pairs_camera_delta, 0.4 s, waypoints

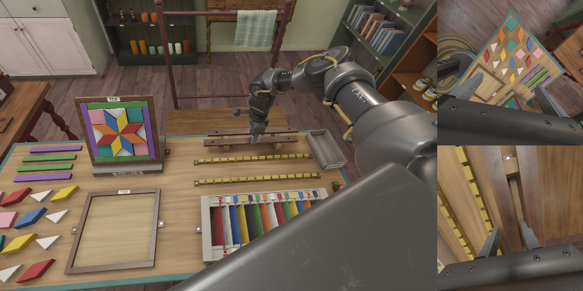R 149 -39 931, -3 60 80, -8 -80 60, 44. L -694 46 406, -2 61 79, -56 -66 50, 110. Camera 803, 3 -60 -80

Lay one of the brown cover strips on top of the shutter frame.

R: position x=-1 y=-1 z=+3 rotation rx=+0.2 ry=-0.1 rz=+0.0 | L: position x=+1 y=+2 z=+1 rotation rx=+0.2 ry=+0.2 rz=-0.5
